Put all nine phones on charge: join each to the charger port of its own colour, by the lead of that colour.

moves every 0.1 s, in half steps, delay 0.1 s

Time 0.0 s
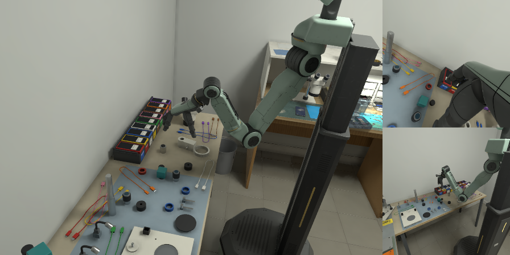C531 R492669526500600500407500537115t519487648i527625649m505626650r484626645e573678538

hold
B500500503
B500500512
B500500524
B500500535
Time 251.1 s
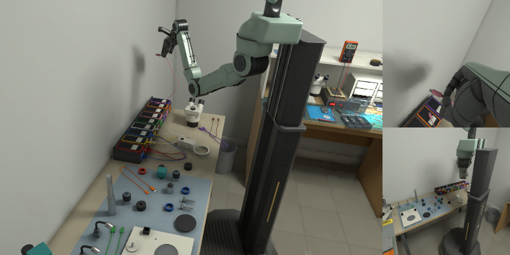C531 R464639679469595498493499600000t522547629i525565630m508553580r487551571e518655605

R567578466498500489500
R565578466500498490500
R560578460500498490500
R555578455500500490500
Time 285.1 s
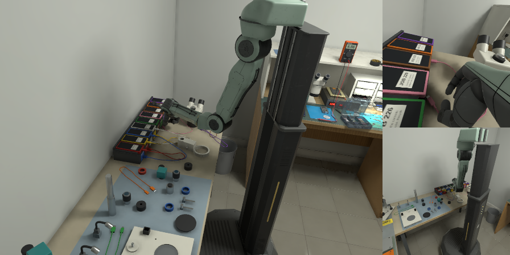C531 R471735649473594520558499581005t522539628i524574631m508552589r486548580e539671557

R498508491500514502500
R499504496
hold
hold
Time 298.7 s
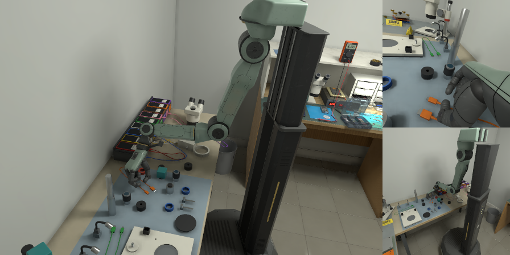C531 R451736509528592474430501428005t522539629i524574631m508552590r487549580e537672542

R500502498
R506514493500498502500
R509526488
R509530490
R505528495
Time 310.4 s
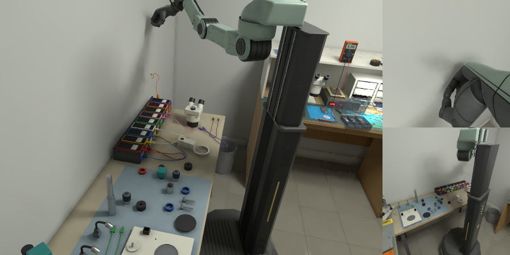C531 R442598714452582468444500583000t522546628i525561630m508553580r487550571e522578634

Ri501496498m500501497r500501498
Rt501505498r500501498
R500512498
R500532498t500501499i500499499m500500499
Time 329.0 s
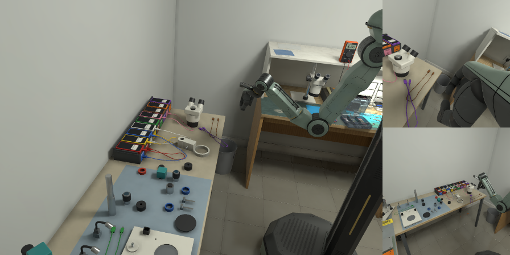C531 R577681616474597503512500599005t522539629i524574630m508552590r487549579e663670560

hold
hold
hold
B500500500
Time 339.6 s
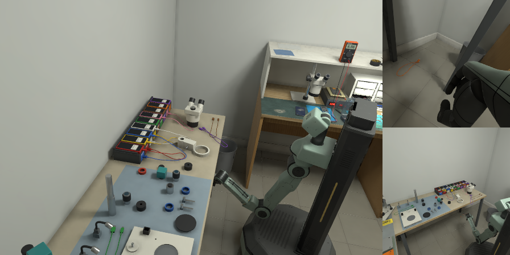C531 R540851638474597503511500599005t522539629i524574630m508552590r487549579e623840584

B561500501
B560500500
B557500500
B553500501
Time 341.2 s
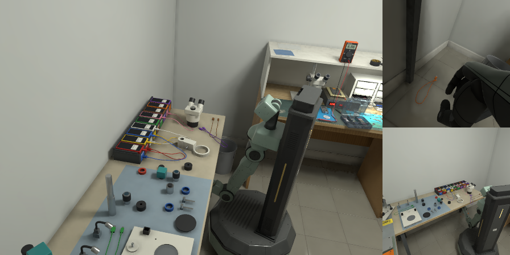C531 R491852667474597503511500599005t522539629i524574630m508552590r487549579e578840611

R490556522500490500500
R486570528500486500500
R485580531500486500500
R483582531500486500500
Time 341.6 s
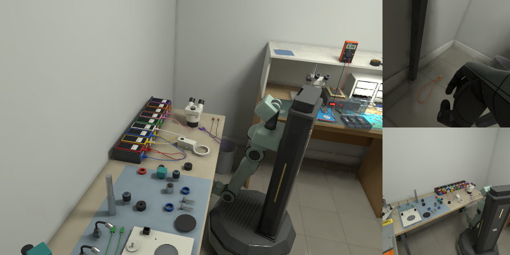C531 R489865672475597500502500600005t522539629i524574630m508552590r487549579e582841612

R484582533501486502500
R484582533501484502500
R483582531503484501500
R483582531503486501500
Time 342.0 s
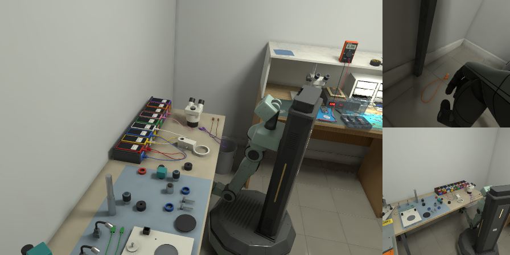C531 R485884679476597497490501600005t522539629i524574630m508552590r487549579e583841614

R483582531500486500500
R484582533500486500500
R484582533501484502500
R484582533503484501500
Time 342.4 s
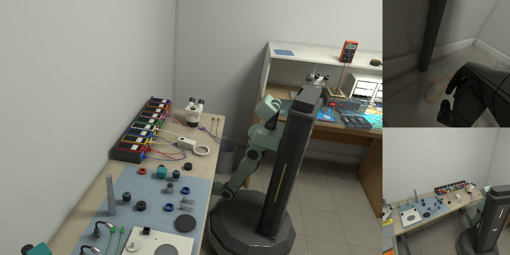C531 R481902686477597494479501598005t522539629i524574630m508552590r487549579e579839619

R485578531503486501500
R486572528501488502500
R488554523501490502500
R491536515
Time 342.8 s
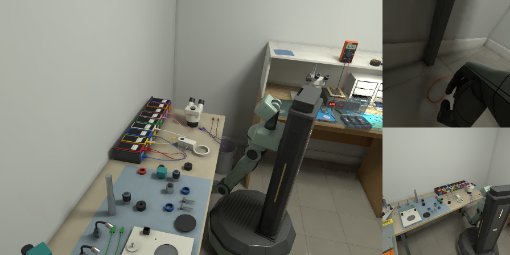C531 R478919692477597492469501595005t522539629i524574630m508552590r487549579e572836625

R496516506502496499500
R501504502500498500500
hold
hold
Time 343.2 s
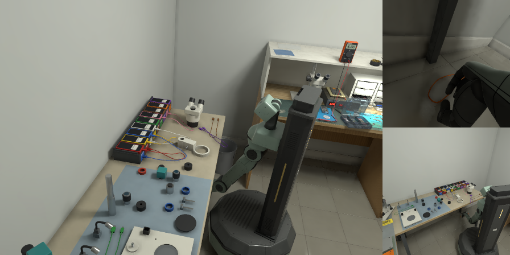C531 R477922693477597491467501594005t522539629i524574630m508552590r487549579e571835627

R488512499501504502500
R477526497500508504500
R472534497500510504500
R475534498499508503500
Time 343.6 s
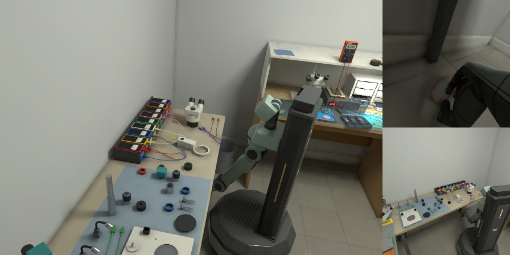C531 R474926693475597492470500596005t522539629i524574630m508552590r487549579e564831629

R484528498501504502500
R493524499501502502500
R498522501
R500518500
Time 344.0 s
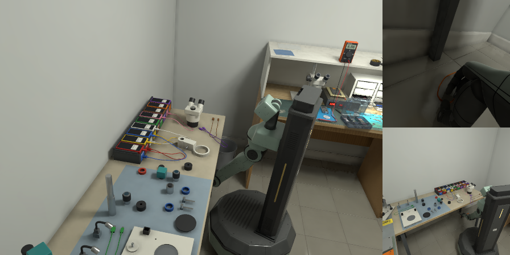C531 R471933693473596493473499596005t522539629i524574630m508552590r487549579e555824634

hold
hold
R500500500
hold
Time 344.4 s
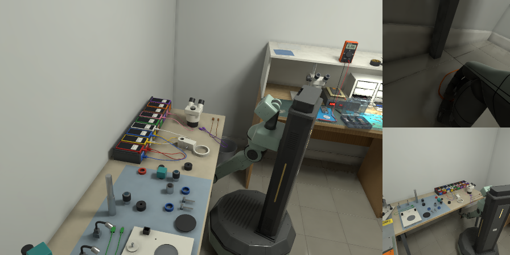C531 R471934693473596493473499596005t522539629i524574630m508552590r487549579e552822636

hold
R501502502
R500504500e464464522
Re468466521
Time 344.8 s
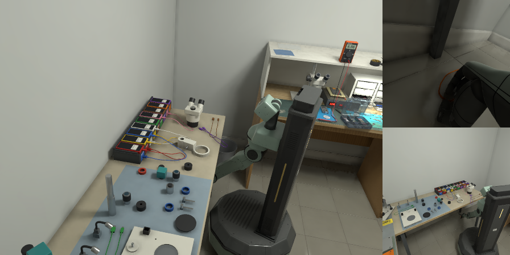C531 R471934693473596493473499596005t523539629i524574630m508552590r487549579e549819638

hold
hold
Ri500499500
Rt500503500i500495500
hold
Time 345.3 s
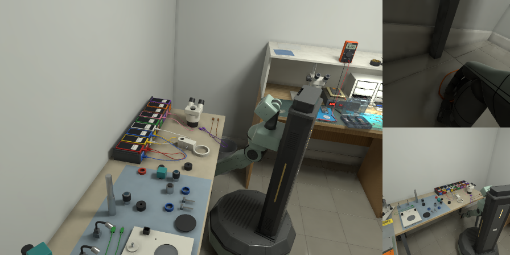C531 R471934693473596493473499596005t522539628i524574630m508552590r487549579e547817639

Ri500495500
Rt500503500i501495500
Ri501495500
Rt500503501i501495500
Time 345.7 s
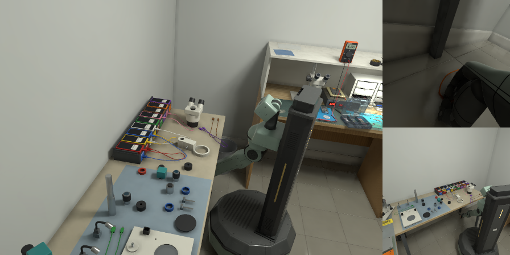C531 R471935693473596493473499596000t522542628i525567631m508552590r487549579e547817639

Rt500504501i500496500
hold
Rt500504500
Rt499504500i500498499
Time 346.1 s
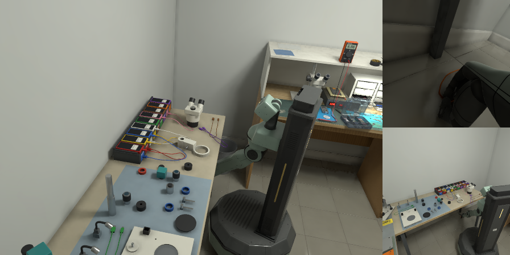C531 R471934693473596493473499596000t523545628i525563631m508552590r487549579e547817639

Rt500504500i501496499
R504504498t500504500
hold
Rt500502499i500498498m500500499
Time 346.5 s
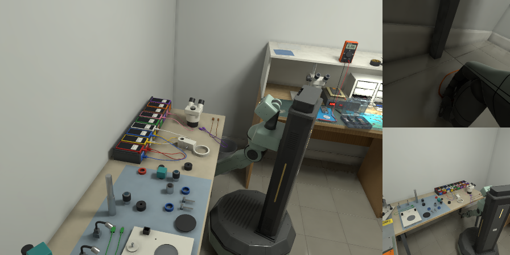C531 R471934693473596493473499596000t523546629i526562631m508552590r487549579e547817639

Rt500504498i501496497m500500497r500500497
R503504501t500507497i501493496m500499496r500500496
R502498505502502499500t500508497i501492496m500500496e522524486
R502492505m500500496r500500497
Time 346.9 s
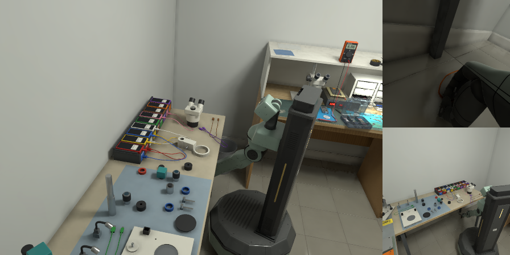C531 R471934693473596494473499596000t523546629i525562631m508552586r487549576e549819638

R501484497500500500500t501508496i502492495m500500496r500500497
R500470496498498501500t500506497i501494496m500500496r500500497
R501462497t500504498i501496497m500500496r500501497
R503454501500500500500i501495497m500500497r500501497
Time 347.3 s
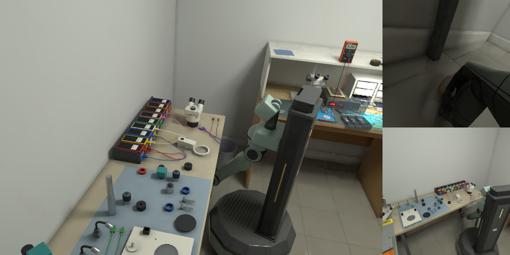C531 R471930693474596493473500596000t523546629i525562631m508552581r487549573e561829631

R502444504t500505497m500501497r500501497
R502434505t500506497i501494496r500501497
R503426507i501493495m500501498
R503424507499500498500t500507496i501492495m500501498r500501498
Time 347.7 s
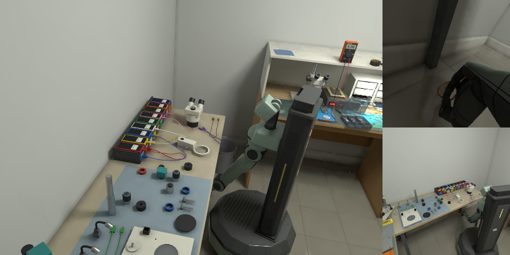C531 R472916694474596493474499596000t523546629i525562631m508553578r487550569e569834626

R503422507t501508496r500501499
R505420507
R508420503
R510422498501500497500
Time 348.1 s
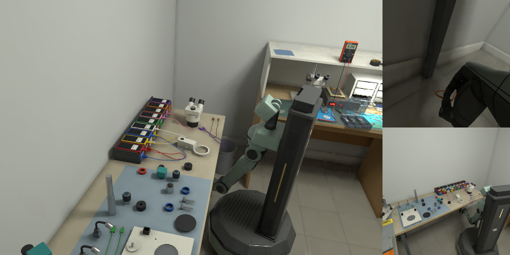C531 R473901695474596493474500596000t523547629i525562631m508554576r487551568e572836625

R513424490
R518426481
R522430475
R526434469
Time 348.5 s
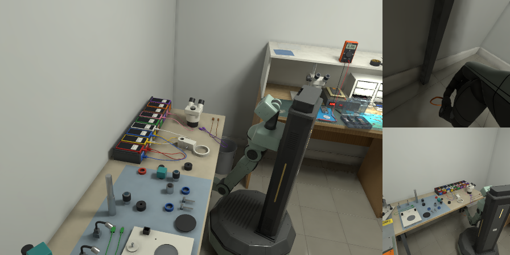C531 R477882692475597494474499596000t523547629i525562631m508554576r487551567e576838621

R530438463
R531438460499500498500
R530440459
R530440459
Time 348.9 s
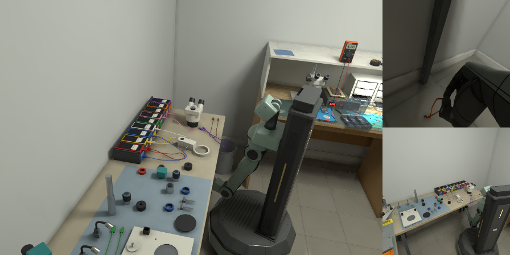C531 R484867683475597494474499596000t523547629i525562631m508554576r487551567e581840617

R531442460499500498500
R530444463
R524454470
R515466478499500498500
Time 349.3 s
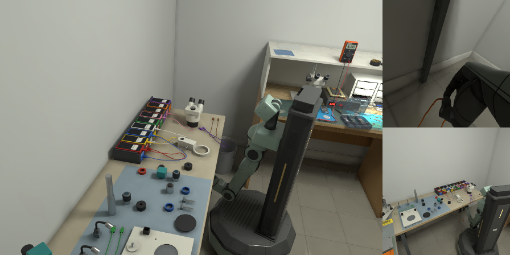C531 R490856675476597494474499596000t523547629i525562631m508554576r487551567e583841615

R506482489
R501494497
Rt501507496i502493495
Rt500505498i501495497
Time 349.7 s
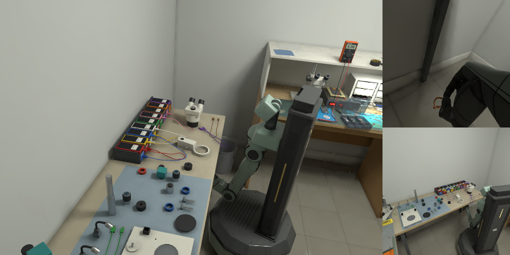C531 R492852672476597494474500596000t523547629i525562631m508554576r487551567e583841614

Rt500504498m500500501r500500501
R500500500
Rm500500502r500500502
hold
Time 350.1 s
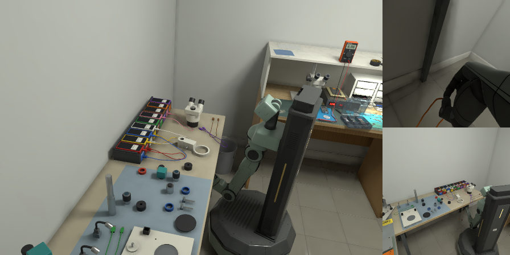C531 R492852672476597494474500596000t523546629i525562631m508554577r487551568e583841614

hold
hold
Rr500499500
hold
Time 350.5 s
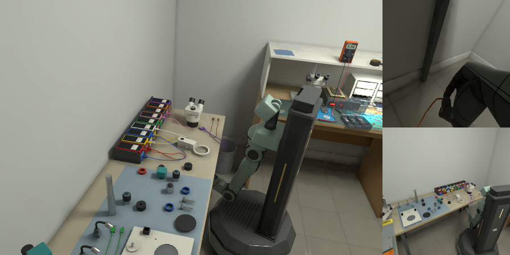C531 R492852672476597494474500596000t523546629i525562631m508554578r487551570e583841614

hold
hold
hold
hold
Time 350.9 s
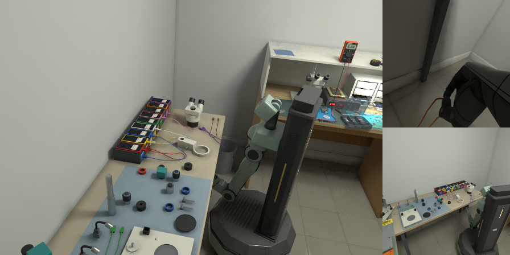C531 R492852672476597494474500596000t523546629i525562631m508554578r487550570e583841614

hold
hold
hold
hold
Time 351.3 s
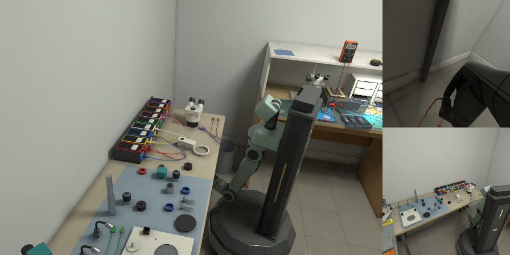C531 R492852672476597494474500596000t523546629i525562631m508554578r487550570e583841614

hold
hold
hold
hold
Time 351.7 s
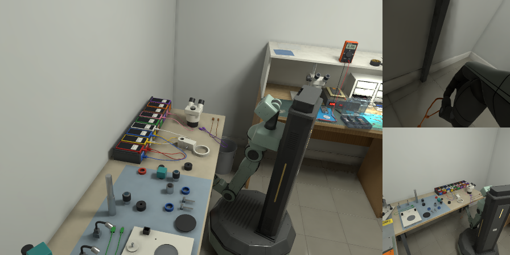C531 R492852672476597494474500596000t523546629i525562631m508554578r487550570e583841614

hold
hold
hold
hold
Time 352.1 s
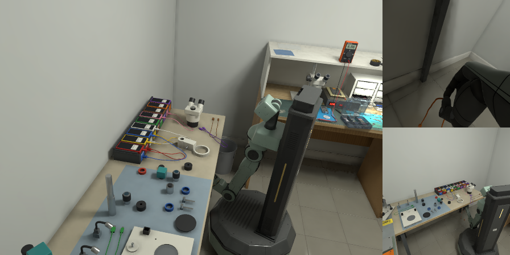C531 R492852672476597494474500596000t523546629i525562631m508554578r487550570e583841614

hold
hold
hold
hold
